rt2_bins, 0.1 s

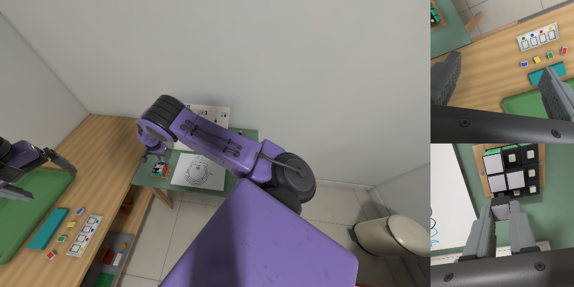R 589 -189 851, 0 0 -100, 85 53 0, 20. L 551 112 1153, 0 0 -100, 0 100 0, 94. Base. Head -50 52. Camera 98 -57 1530, 39 -47 -79, -77 -64 0

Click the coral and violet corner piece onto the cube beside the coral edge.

0 128 128 126 128 128 128 254 128 128 128 128 128 128 0 128 128 128 128 128
